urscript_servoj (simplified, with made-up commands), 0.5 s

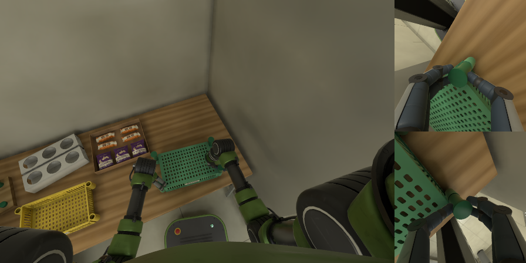R joints -10 -7 94 17 -78 116, 396 -177 101, -13 -34 -93, -29 -89 36, 23, tips 0 -19 144, 12 20 146, -12 22 146. L joints -12 -13 99 -17 -77 -116, 350 150 101, -25 -27 -93, 60 71 -37, 22, tips 0 19 144, 12 -20 147, -12 -20 146. Torso joints 831. Base. Camera 99 -9 1021, 50 -7 -86, -14 -99 0
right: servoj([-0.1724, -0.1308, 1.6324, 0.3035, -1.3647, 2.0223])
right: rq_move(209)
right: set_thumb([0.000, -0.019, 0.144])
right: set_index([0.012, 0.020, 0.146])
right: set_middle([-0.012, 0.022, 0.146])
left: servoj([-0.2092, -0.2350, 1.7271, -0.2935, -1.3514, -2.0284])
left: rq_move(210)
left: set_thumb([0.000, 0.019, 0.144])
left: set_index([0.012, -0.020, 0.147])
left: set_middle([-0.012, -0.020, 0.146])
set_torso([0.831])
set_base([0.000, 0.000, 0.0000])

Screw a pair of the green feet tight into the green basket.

right: servoj([-0.1410, -0.1091, 1.6094, 0.0961, -1.1806, 2.8527])
right: rq_move(198)
right: set_thumb([0.000, -0.022, 0.144])
right: set_index([0.012, 0.023, 0.147])
right: set_middle([-0.012, 0.025, 0.146])
left: servoj([-0.2481, -0.2120, 1.7064, -0.0943, -1.1798, -2.8520])
left: rq_move(199)
left: set_thumb([0.000, 0.023, 0.144])
left: set_index([0.012, -0.023, 0.147])
left: set_middle([-0.012, -0.023, 0.147])
set_base([0.000, 0.000, -0.0001])
